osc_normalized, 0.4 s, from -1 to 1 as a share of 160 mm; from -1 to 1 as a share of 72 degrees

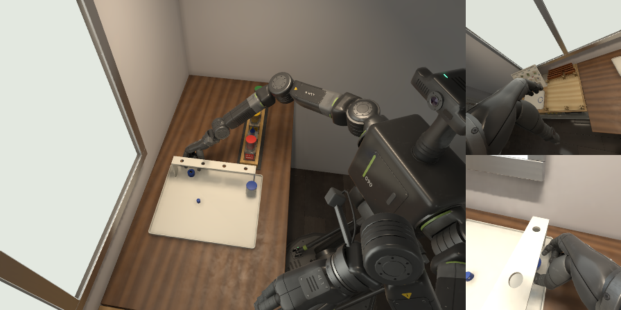R 563 -481 36, 25 43 -87, 86 -51 0, 28, tips 15 17 125, 15 76 125, 6 43 74, -10 40 65, -21 39 60. L 480 234 560, 0 0 -100, -100 0 0, 96, tips 15 12 123, 21 -106 124, 4 -106 125, -13 -107 122, -28 -104 102. Base. Camera 618 339 1154, -17 -59 -79, -96 28 0

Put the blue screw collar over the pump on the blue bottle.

[0.052, 0.061, -0.075, 0.000, -0.005, 0.001, 0.62, 0.000, 0.037, 0.000, -0.002, -0.037, 0.001, 0.000, 0.000, 0.000, 0.000, 0.000, 0.000, 0.000, 0.000, 0.000, -0.002, 0.001, 0.001, 0.000, 0.000, 0.000, -1.00, 0.000, 0.000, 0.000, 0.000, 0.000, 0.000, 0.000, 0.000, 0.000, 0.000, 0.000, 0.000, 0.000, 0.000, 0.000, 0.000, 0.000, 0.000]
